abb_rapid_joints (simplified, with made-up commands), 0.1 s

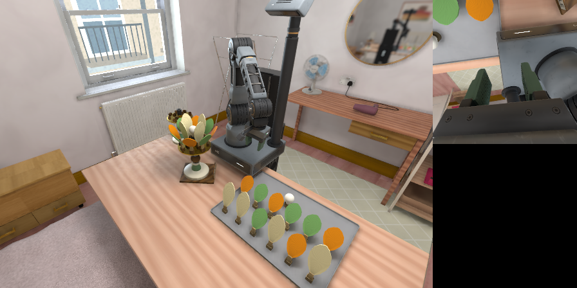R joints -58 -13 139 1 63 51, 179 195 1053, -10 -13 -99, 11 -99 12, 51. Torso joints 533. Base. Camera 859 657 1573, -58 -61 -54, -72 70 -1
MoveAbsJ [-57.9,-12.5,139.2,1.0,62.7,51.2], v10, fine, tool0;
g_MoveTo 51.1;
Set_torso [533.3];
Set_base [0.0,0.0,0.0];

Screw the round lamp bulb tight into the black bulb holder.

MoveAbsJ [-63.7,-3.3,135.0,1.0,55.2,52.9], v400, fine, tool0;
Set_base [-0.1,0.0,0.0];
